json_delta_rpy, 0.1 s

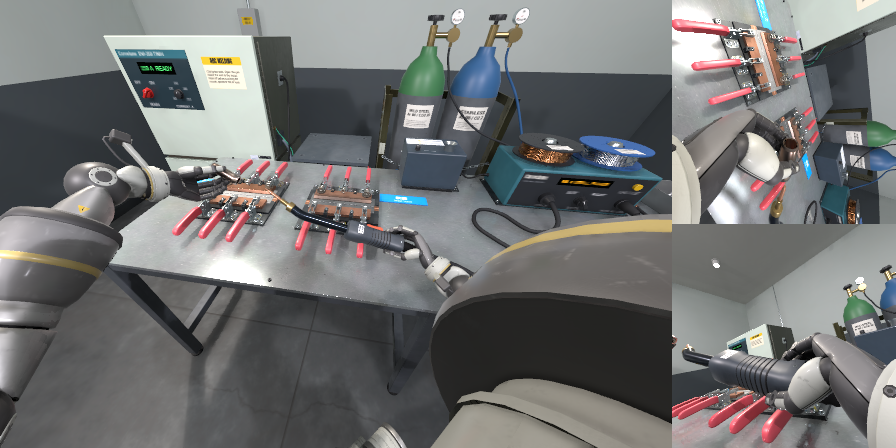R 451 -403 131, 81 54 -23, 55 -59 59, 34, tips 12 15 104, 18 64 105, 3 60 105, -10 57 102, -23 58 92. L 724 -110 303, -13 -99 4, -69 12 71, 15, tips 13 -24 104, 19 -50 105, 4 -52 105, -11 -47 102, -23 -48 92. Head -36 40. Camera 193 -50 541, 62 -45 -64, -58 -81 0

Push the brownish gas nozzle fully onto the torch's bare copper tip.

{"right": {"position": {"x": 1.2, "y": 5.4, "z": 0.7}, "rotation": {"roll": 0.0, "pitch": -0.7, "yaw": 0.5}, "grip": 0.24}, "left": {"position": {"x": -0.4, "y": -1.7, "z": -0.8}, "grip": 0.00}}
